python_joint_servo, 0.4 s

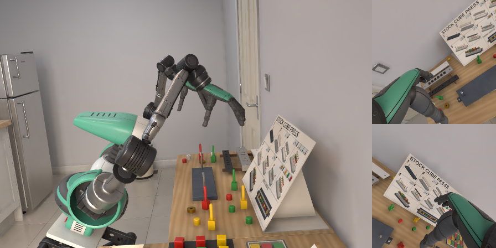R joints 162 33 -79 67 -89 107 -144, 578 -181 294, 0 0 -100, 100 0 0, 96, tips 15 -12 123, 21 106 124, 4 106 125, -13 107 122, -28 104 102. L joints 165 45 -73 89 98 -115 47, 474 196 286, 0 0 -100, -100 0 0, 96, tips 15 12 123, 21 -106 124, 4 -106 125, -13 -107 122, -28 -104 102. Torso joints 41. Base. Camera 509 -1345 544, -4 98 -21, 100 3 -7
right.servo_j([2.825, 0.567, -1.382, 1.172, -1.555, 1.869, -2.522])
right.gripper.move(0.096)
right.move_thumb(0.015, -0.012, 0.123)
right.move_index(0.021, 0.106, 0.124)
right.move_middle(0.004, 0.106, 0.125)
right.move_ring(-0.013, 0.107, 0.122)
right.move_little(-0.028, 0.104, 0.102)
left.servo_j([2.874, 0.786, -1.270, 1.554, 1.718, -2.011, 0.823])
left.gripper.move(0.096)
left.move_thumb(0.015, 0.012, 0.123)
left.move_index(0.021, -0.106, 0.124)
left.move_middle(0.004, -0.106, 0.125)
left.move_ring(-0.013, -0.107, 0.122)
left.move_little(-0.028, -0.104, 0.102)
torso.move(0.041)
base.move(0.000, 0.000, 0.000)

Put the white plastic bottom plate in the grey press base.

right.servo_j([2.827, 0.569, -1.381, 1.177, -1.554, 1.870, -2.519])
left.servo_j([2.875, 0.788, -1.269, 1.557, 1.719, -2.012, 0.825])
base.move(0.019, 0.000, 0.017)
